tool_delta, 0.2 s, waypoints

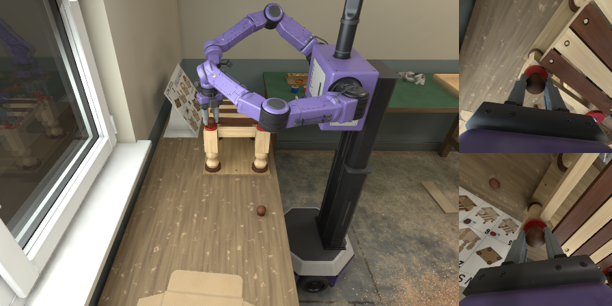R -75 630 1339, 0 100 0, 68 0 -74, 37. L -81 629 1080, 0 100 0, 90 0 44, 37. Base. Camera 897, 0 60 80, 100 0 0

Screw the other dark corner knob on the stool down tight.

R500500500500500519490 L500500500500500519490 B500500500
